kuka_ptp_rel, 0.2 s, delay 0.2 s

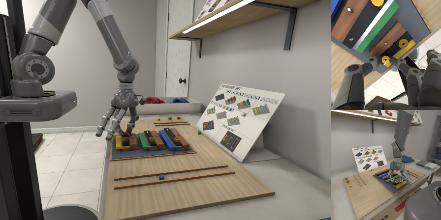R joints -38 20 -44 138 15 36 99, 403 -26 72, -3 -3 -100, -68 -73 4, 19, tips 0 -23 176, 30 111 167, 0 20 178, -30 111 167. Torso joints 734. Base. Camera 449 -776 341, 16 96 -23, 99 -16 4

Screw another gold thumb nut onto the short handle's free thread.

PTP_REL {A1 -3.98, A2 2.83, A3 -5.61, A4 -0.20, A5 5.91, A6 3.16, A7 17.06}
GRIP(4.2)
